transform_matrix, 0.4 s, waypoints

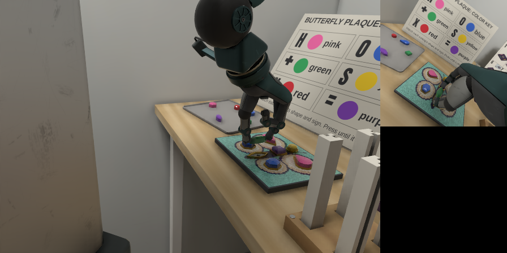R 333 -166 53, 12 11 -99, 68 -74 0, 19, tips 15 23 124, 15 71 125, 7 44 69. Base. Camera -175 -226 262, 87 33 -37, 37 -93 3
matrix: 0.726 0.677 0.119 0.333 0.669 -0.736 0.108 -0.166 0.160 0.001 -0.987 0.053; gripper: 0.019; thumb: 0.015 0.023 0.124; index: 0.015 0.071 0.125; middle: 0.007 0.044 0.069
base: 0.000 0.000 0.000

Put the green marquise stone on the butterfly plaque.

matrix: 0.724 0.680 0.116 0.328 0.671 -0.734 0.106 -0.168 0.157 0.001 -0.988 0.049; gripper: 0.016; thumb: 0.015 0.025 0.123; index: 0.015 0.068 0.125
